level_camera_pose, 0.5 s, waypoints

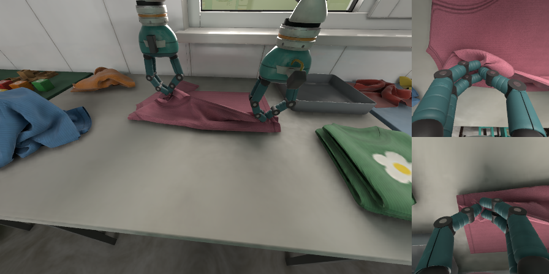R 151 205 285, -1 100 0, -99 -1 11, 0, tips 0 -6 142, 12 7 144, -12 8 144. L -110 183 381, 0 100 1, 99 0 -10, 0, tips 0 5 142, 12 -8 145, -12 -3 143. Base. Head 5 45. Camera 1034, 0 71 71, 100 0 0
R538551321499600500401499511000t500500500i500500500m500500500 L473546345500600501599500490000t500500500i500500500m500500500 B500500500 E500500

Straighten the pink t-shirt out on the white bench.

R537546315499600500401499510000t500518490i500485493m500485493 L471535331500600500599500490000t500484491i500516493m500511494
